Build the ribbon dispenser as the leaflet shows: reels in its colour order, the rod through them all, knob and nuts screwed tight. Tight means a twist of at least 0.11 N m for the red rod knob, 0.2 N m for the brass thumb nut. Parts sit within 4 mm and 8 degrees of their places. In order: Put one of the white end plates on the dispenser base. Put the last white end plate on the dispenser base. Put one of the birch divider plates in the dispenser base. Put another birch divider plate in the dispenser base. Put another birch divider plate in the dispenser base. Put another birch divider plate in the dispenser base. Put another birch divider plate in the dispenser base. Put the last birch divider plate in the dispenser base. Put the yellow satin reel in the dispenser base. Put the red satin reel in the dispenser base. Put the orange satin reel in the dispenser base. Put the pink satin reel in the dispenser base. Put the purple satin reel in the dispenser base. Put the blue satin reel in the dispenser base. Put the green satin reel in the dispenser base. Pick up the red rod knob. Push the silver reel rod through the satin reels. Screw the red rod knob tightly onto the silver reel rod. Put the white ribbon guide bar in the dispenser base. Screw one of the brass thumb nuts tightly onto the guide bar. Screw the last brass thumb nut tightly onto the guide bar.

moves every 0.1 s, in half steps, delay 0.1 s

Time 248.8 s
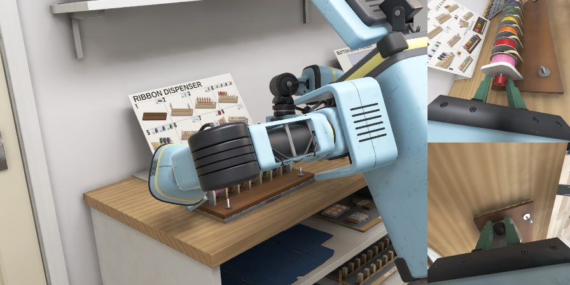C516 R541617602492597478566489426025e622572626 L482617549525555580552562441034e497555440

R500502502522500519500 L502502498437500445500
R499500504523500521500 L504502499432498438500
R497502504525500524500 L504502499426498433500
R498502502525500524500 L504502499426500433500
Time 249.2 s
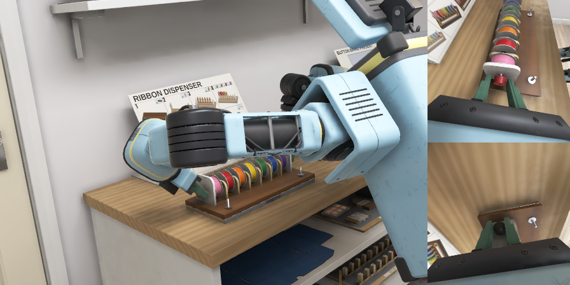C516 R541617603476597495566513426025e628570629 L483617548553570547566501425034e485557455

R498502502525500522500 L503502496425500431500
R498502502520500517500 L505500497425500431500
R500502502511500510500 L504500499425500431500e472596603
R500502502503500505500 L504498501441502447480
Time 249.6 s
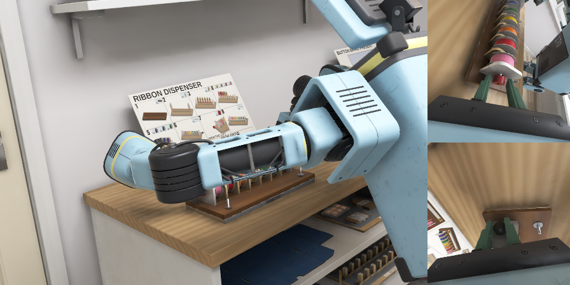C516 R541617603463592510563532429025e631569631 L483617547585551511548431446034e476580475

R500502500502500502500 L502496502469502474500
R500502500497500495500 L502498500491500491500
R500502500486500486500 L502500500497500495500
R500502498477500479500 L500500502514500512500
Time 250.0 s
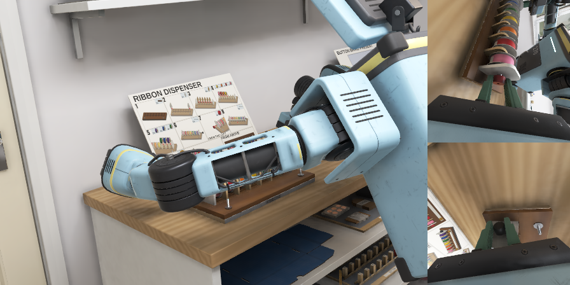C516 R541617603466594506564527428025e630569631 L483617547591541503538419456025e475584481

R500502498473502476500 L499500504547500541500
R500502498473500476500 L497500504568500562500
R500502498473502476500 L497500504575500569500
R501500496475502476500 L495500505577500569500
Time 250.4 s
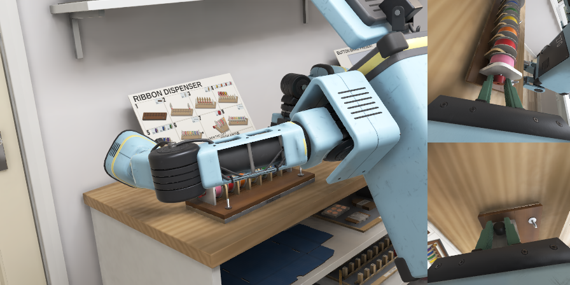C516 R541617602484598485567500426025e625571628 L483617548570566528562464430025e479569464

R499500496475502476500 L495498505576500567500e559402407
R499500496475502476500 L495498503574500567500
R498500498475502476500 L495498503572502564500
R498498498478502481500 L495498503567500558500
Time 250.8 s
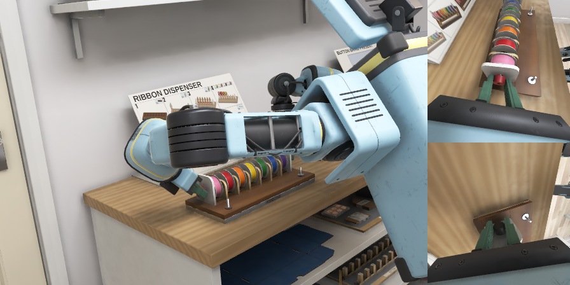C516 R542618602499595469565477428025e620573625 L483617548540568562563529428025e488554450

R498498498489502488500 L496498501554500548500
R498500498497502495500 L496498501545500541500
R498500500 L498498502541500536515
R498500502505502505500 L498498500531500526509
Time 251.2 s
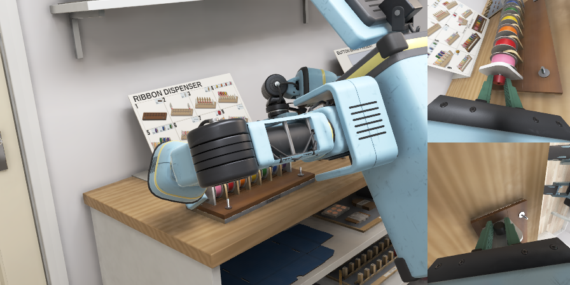C516 R542617602506592462563466430025e615574621 L482617549519548585545573449025e498557438

R498500502516502514500 L500500500516500514500
R499502504522502519500 L500502500493500493500e495496503
R499500504520502519500 L502502500469500474500e476468525
R499500504516500516500 L500502500457500462500
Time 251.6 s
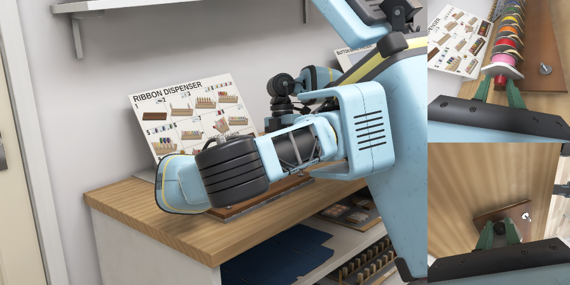C516 R542617602496596473566482427025e619573624 L482616549517545588543577452034e502564434

R498502502516500516500e522486515 L500502500450500455500
R498502502522500519500 L502502500439500445500
R498502502523500521500 L504504499430500436500
R499502504525500522500 L502504498426500433500
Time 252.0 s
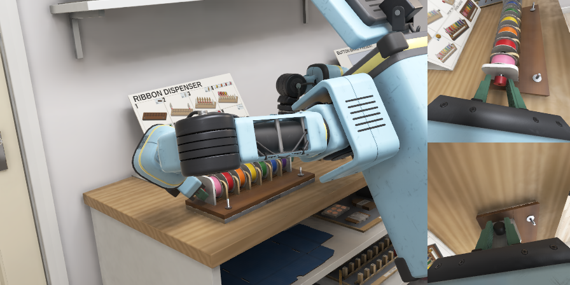C516 R541617602481598490567505426025e626569628 L483617548543568559564523427034e489556448

R497502504525500522500 L502502498424500433500
R497502504525500522500 L505500497425500431500
R498502502522500519500 L505500497425500431500
R500502502513500512500 L504500499425500431500
